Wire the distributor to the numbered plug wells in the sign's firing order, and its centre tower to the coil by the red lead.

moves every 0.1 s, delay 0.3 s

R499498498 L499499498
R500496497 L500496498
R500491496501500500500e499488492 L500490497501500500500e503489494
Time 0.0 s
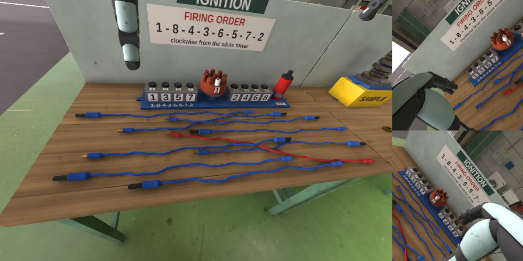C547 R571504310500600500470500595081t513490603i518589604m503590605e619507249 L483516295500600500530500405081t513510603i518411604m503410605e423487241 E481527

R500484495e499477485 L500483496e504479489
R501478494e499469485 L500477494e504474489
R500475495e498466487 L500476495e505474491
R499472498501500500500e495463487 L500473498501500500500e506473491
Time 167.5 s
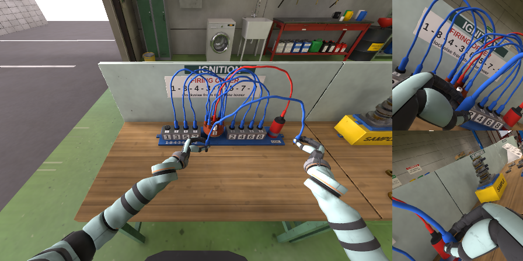C545 R598606344470520593595500531010t512526605i518548606m504550605e603617226 L509613343594520527528500404009t512472604i518451605m504449605e422622260 E500538

B504524500
B506536500
B508545500
R495497500 B510553500
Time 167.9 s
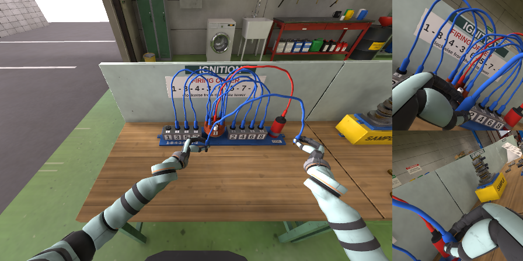C545 R597607344470520593595500531010t512526605i518548606m504550605e601617227 L508613344594521527528500404009t512472604i518451605m504449605e421622260 E500538

B511558500
B511560499
B511560499
B510557500
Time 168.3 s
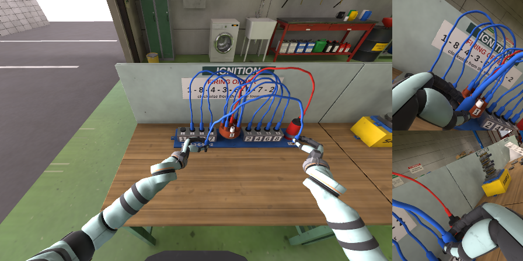C545 R598606344470520593595500531010t512526605i518548606m504550605e605618226 L508613344594520527528500404009t512472604i518451605m504449605e424621259 E500538

B509551500
B508543500
B506533500
B503521500
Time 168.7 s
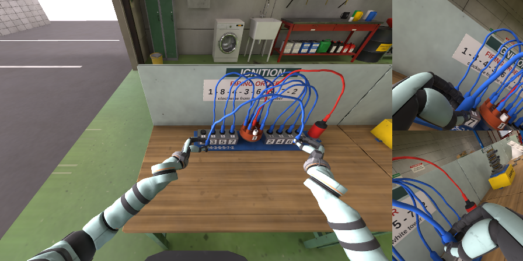C545 R599606344470520593595500530010t512526605i518548606m504550605e606617226 L509613343594520527528500404009t512472604i518451605m504449605e426622259 E500538

B501509500
hold
hold
Lt504485495i499510496
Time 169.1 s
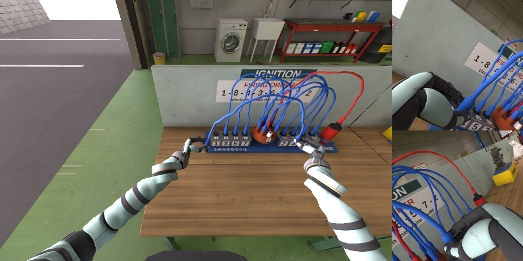C545 R599606344470520593595499530010t512526605i518548606m504550605e605617225 L510613343594520527528500404009t512472604i518451605m504449605e424622259 E500538

hold
hold
hold
hold
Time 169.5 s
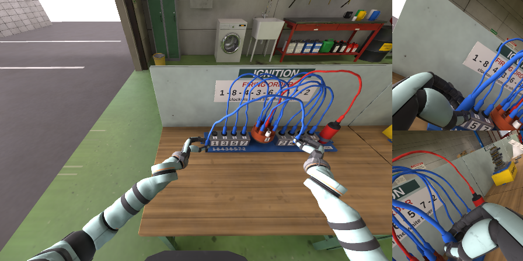C545 R598607344470520593595500531010t512526605i518548606m504550605e602617226 L509613343594520527528500404009t513472604i518450605m504449605e421622260 E500538

hold
hold
hold
hold
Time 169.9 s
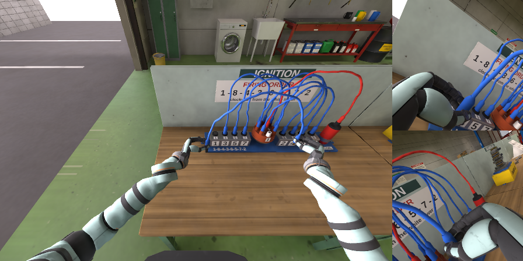C545 R598606344470520593595500530010t512526605i518548606m504550605e603617226 L509613343594520527528500404010t513472604i518450605m504449605e422622260 E500538

hold
R499498500 L499498501
R496498504498500500500 L499499512498500500500
R493498508496500500500 L498499525497500500500
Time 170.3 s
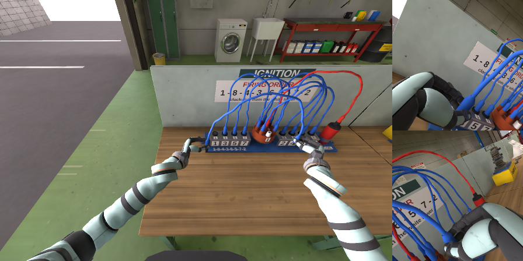C545 R598607344470520593595500531010t512526605i518548606m504550605e603617226 L509613343594520527528500404010t513472604i518450605m504449605e422622260 E500538

R490497514495500500500 L497500540495500500500
R487498518494500500500 L497500550493500500500
R485498522494500500500e496499529 L500500554494500500500e508466546
R485499525496500500500e494499531 L504500552496499500500e515465543
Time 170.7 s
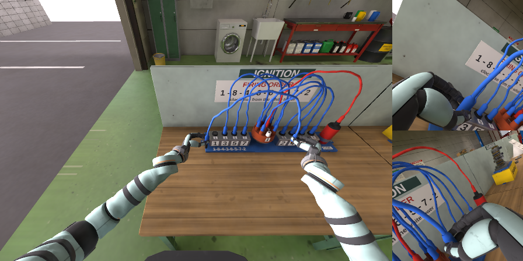C545 R597607347470524592595501530010t512526605i518548606m504550605e602617230 L509614352594521526528497404010t513472604i518450605m504449605e422619265 E500538

R486501529501500500500t504516495i499488496e488502530 L515501539501499500500
R487503532507500500500t504517495e483504528 L527502524507499501500
R490503528508500500500t504515496i498489496e482504522 L529503512508499501500t501485494
R492503520507500500500t504516495i498487495e481505516 L524503505507499500500
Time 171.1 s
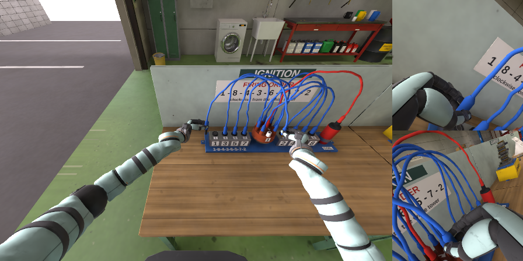C545 R590607358470530591595503530010t513526605i518548606m504550605e600617241 L510615375594522525528490404010t513472604i518450605m504449605e426605284 E500538

R495501510t503518494i498486494m500495498e487504509 L513501500504500500500
R497498502 L503499498
hold
hold
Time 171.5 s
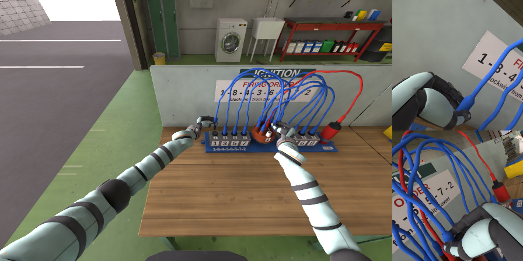C545 R586609369470521593595500530010t514526605i518548606m504549605e592619251 L521616380594520527528499404009t513471604i518450605m504449605e441603287 E500538

hold
hold
hold
R499498499
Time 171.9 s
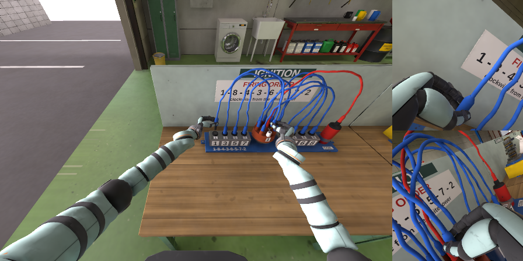C545 R586609369471520593595500530010t514526605i517548606m504549605e591620252 L522616380594520527528500404009t513471604i518450605m504449605e443603287 E500538

R499499499501500500500 L499499499
R500502499503500499500e494503498 L500502498
R501506499504500497500e489506496 L500504498
R501507499504500497500t501519493m500497499e488506496 L499506498499500499500
R500507498503500499500e489505497 L499506498
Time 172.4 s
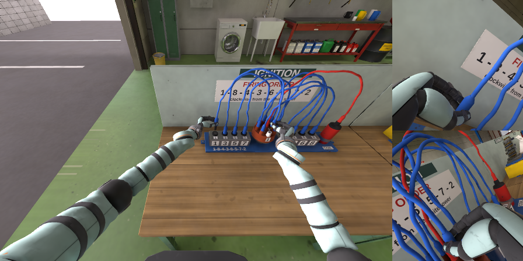C545 R586609370470520593595500530010t514526605i517548606m504549605e591620252 L522617380594520527528500404009t513471604i518450605m504449605e443603287 E500538

R499507498e492504498 L500506499
R499506499e495503500 L500507499
R499506499e494503500 L499508499
R499505499e492502500 L499509499
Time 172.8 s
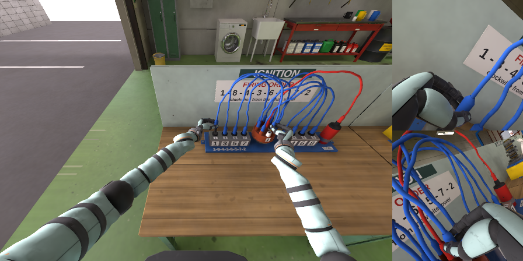C545 R587613370471516594595496530010t513527605i517548606m504549605e586622250 L522620380594519527528499404012t512473604i518449605m504448605e444604287 E500538

R499504499e495501500 L499504498
Re498501501
hold
Rt501517494i499485494m500494498
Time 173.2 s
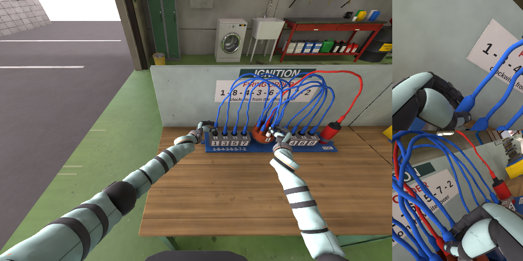C545 R587615370471515594595495530010t513527605i517549606m504550605e584624249 L522624380594519527528499404013t512473604i518449605m504447605e447604287 E500538

Lt504483495i499513495m500505498
hold
L501498501
hold
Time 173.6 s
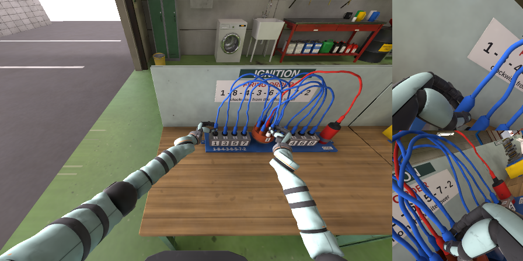C545 R587615370471515595595495530010t514527605i517549606m504550605e584624250 L522625380594519527528499404013t512473604i518449605m504447605e447604287 E500538

hold
Rt499517494
hold
hold
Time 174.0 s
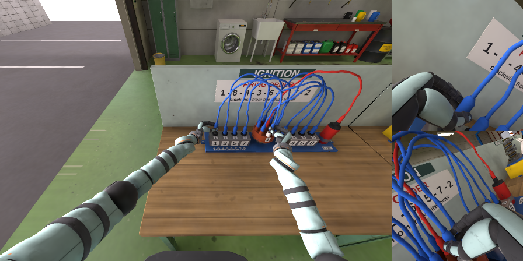C545 R587615370471515595595495530009t514527605i517549606m504550605e584624250 L522624381594519527528499404013t513474605i517449605m504448605e447604287 E500538

L500499500
hold
hold
R500500500
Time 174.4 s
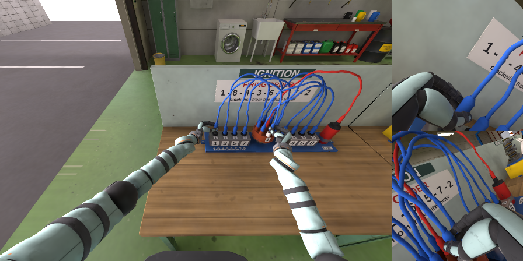C545 R587615370471515595595495530009t513527605i517549606m504550605e584624250 L522624381594519527528499404013t513474605i517449605m504448605e447604287 E500538

R500496500
R500491500
R499487499
R499489498
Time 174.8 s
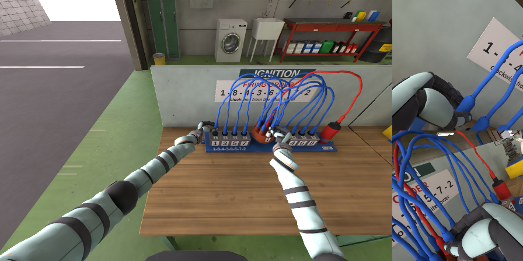C545 R587615370471515594595495530009t513527605i517549606m504550605e584624250 L522624381594519527528499404013t513474605i517449605m504448605e447604287 E500538

hold
hold
Lt502483494m500504499
hold
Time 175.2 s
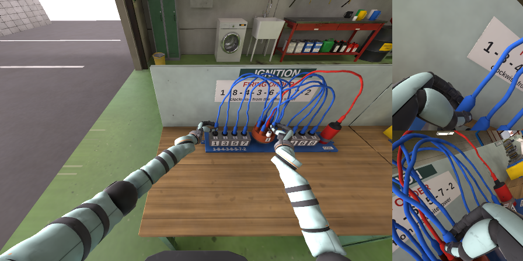C545 R587612369471515594595496530010t511527604i517549606m503550606e585623250 L522624380594519527528499404013t513474605i517449605m504448605e447604286 E500538

hold
hold
R498498499
hold
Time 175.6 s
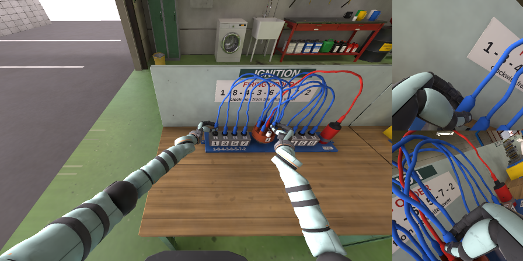C545 R587612369471515594595496530010t511527604i517549606m503550606e585623250 L522624380594519527528499404013t513474605i517449605m504448605e447604286 E500538

hold
hold
R500499500498500502500
R500500500495500504500
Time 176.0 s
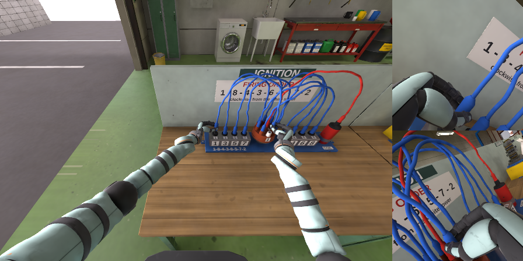C545 R586612369471515594595496530010t511527604i517549606m503550606e585623250 L522624380594519527528499404013t513474605i517449605m504448605e447604286 E500538

R500500499495500504500
R499500499497499503500
R499502499
R499505499499500501500
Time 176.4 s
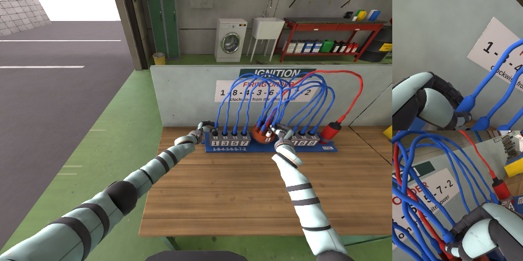C545 R587612370470519594595501530010t511527604i517549606m503550606e585623250 L522624380594519527528499404013t513474605i517449605m504448605e447604286 E500538

R499506499
R499506499
hold
hold
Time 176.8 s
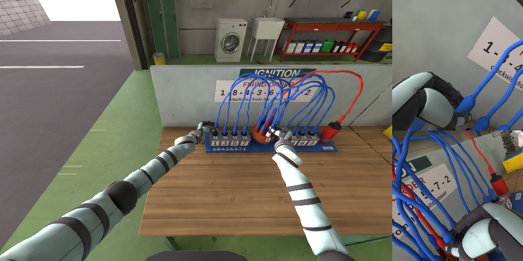C545 R587615370469520593595504531010t511527604i517549606m503550606e586622251 L522624380594519527528499404013t513474605i517449605m504448605e447604286 E500538

hold
hold
hold
R499504499501500499500t502522492i500483493m500492496 L499502498t502478492i500516494m500506498
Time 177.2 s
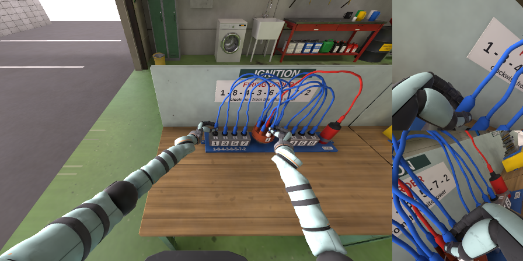C545 R587616370469520593595504531010t512527605i517549606m504550606e585623251 L522624381594519527528499404013t513474605i517449605m504448605e447604287 E500538

R498507499502500499500t504535482i499474486m501487493 L500505498501500499500t504465482i499525488m500511495
R498509499t506544471i498467479m501484491 L500506498t507456471i499531482m501516492
R498510500500500500500t506544470e498501499 L500507499i498531481
R499508501500500500500i496467478m500483490 L500506500i497532481
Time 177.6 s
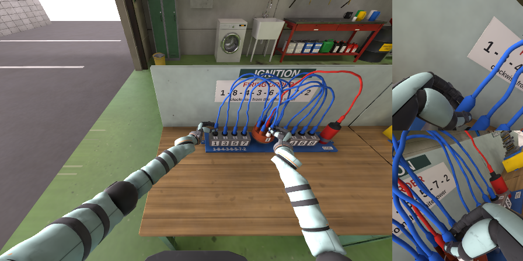C545 R587617370469519593595503531009t513527605i520548606m504549605e584623250 L523625381594518527528499404012t513473605i518449605m503448605e448604287 E500538

Rt508544470i497467479m503484492 Lm498517492
hold
hold
hold
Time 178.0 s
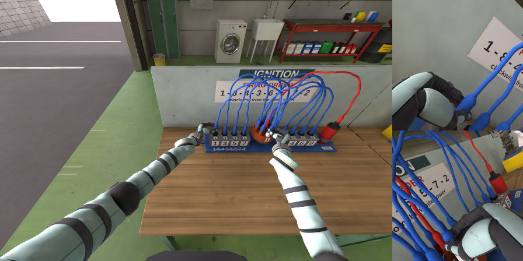C545 R587618371469517594595502531008t513528604i518548606m503549604e584624251 L522626381595518527528500404011t514472604i519449605m507448605e449604288 E500538

R499504501 L500501499500500500500
L500501499
Rm497483491
hold
